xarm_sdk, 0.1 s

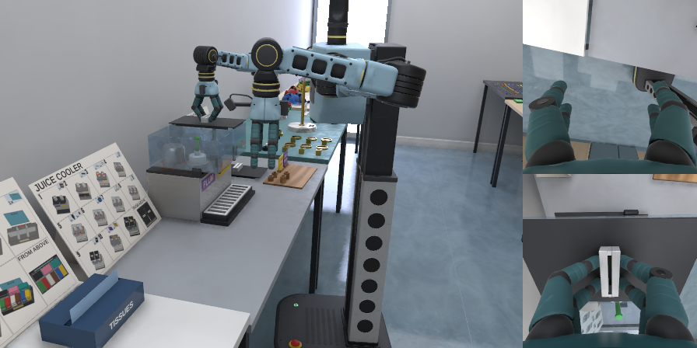R 494 -123 314, -1 0 -100, -98 19 1, 18, tips 19 -17 130, 19 17 131, -19 17 130, -19 -17 130. L 236 529 377, 0 0 -100, 0 -100 0, 112, tips 19 66 131, 19 -66 131, -19 -66 131, -19 66 131. Base. Camera 168 1524 677, 7 -94 -33, -100 -8 2
right.set_servo_cartesian([493.5, -123.4, 314.4, 179.3, 0.1, -101.2])
right.set_gripper_position(137)
right.move_thumb(18.5, -17.1, 129.8)
right.move_index(18.6, 17.2, 130.5)
right.move_middle(-18.6, 17.1, 130.4)
right.move_ring(-18.6, -17.0, 130.0)
left.set_servo_cartesian([235.9, 528.5, 376.9, 179.9, 0.1, 0.0])
left.set_gripper_position(850)
left.move_thumb(18.6, 66.1, 131.0)
left.move_index(18.6, -66.1, 131.0)
left.move_middle(-18.6, -66.1, 131.0)
left.move_ring(-18.6, 66.1, 131.0)
base.move(0.0, 0.0, 0.0)

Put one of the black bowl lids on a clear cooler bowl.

right.set_servo_cartesian([492.8, -123.5, 308.0, 179.4, 0.0, -101.2])
right.set_gripper_position(24)
right.move_thumb(18.3, 7.1, 117.8)
right.move_index(18.1, -21.4, 105.2)
right.move_middle(-18.6, -20.9, 104.5)
right.move_ring(-19.1, 19.9, 106.7)
left.set_servo_cartesian([235.7, 528.4, 377.0, 179.9, 0.1, 0.0])
base.move(0.0, 0.1, 0.0)
